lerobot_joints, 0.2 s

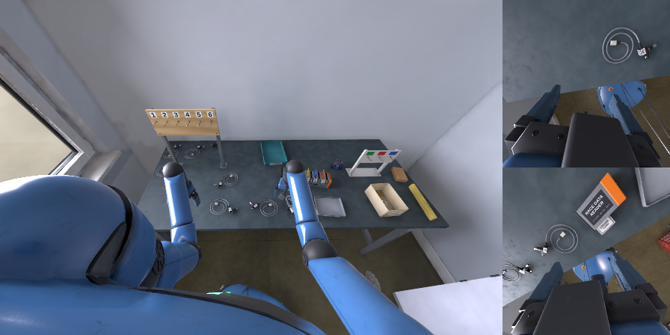R joints -26 35 66 0 -101 26, 582 24 181, 0 0 -100, 0 -100 0, 94. L joints 40 11 104 0 -114 -40, 395 475 182, 0 0 -100, 0 -100 0, 94. Torso joints 795. Base. Camera 105 27 918, 62 24 -75, 36 -93 0
{"right_j1.pos": -25.6, "right_j2.pos": 34.7, "right_j3.pos": 66.3, "right_j4.pos": 0.0, "right_j5.pos": -100.9, "right_j6.pos": 25.6, "right_grip.pos": 100, "left_j1.pos": 39.6, "left_j2.pos": 10.6, "left_j3.pos": 103.6, "left_j4.pos": 0.0, "left_j5.pos": -114.2, "left_j6.pos": -39.6, "left_grip.pos": 100, "t1.pos": 794.5, "forward.pos": 0.0, "left.pos": 0.0, "turn_left.pos": 0.0}

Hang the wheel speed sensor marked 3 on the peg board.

{"right_j1.pos": -25.8, "right_j2.pos": 34.6, "right_j3.pos": 66.6, "right_j4.pos": -0.1, "right_j5.pos": -101.1, "right_j6.pos": 25.8, "right_grip.pos": 100, "left_j1.pos": 39.9, "left_j2.pos": 10.6, "left_j3.pos": 103.6, "left_j4.pos": 0.1, "left_j5.pos": -114.2, "left_j6.pos": -39.8, "left_grip.pos": 100, "t1.pos": 794.5, "forward.pos": 26.8, "left.pos": -25.7, "turn_left.pos": 0.0}
